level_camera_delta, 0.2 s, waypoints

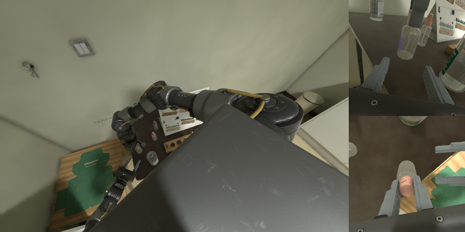R -251 752 284, 0 100 0, -21 0 -98, 22. L -270 814 213, 30 22 93, 95 0 -30, 58. Base. Head -44 54. Camera 864, 0 81 58, 100 0 0

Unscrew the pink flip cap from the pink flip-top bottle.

R496509475500523500491 L502502507 B500500500 E501500
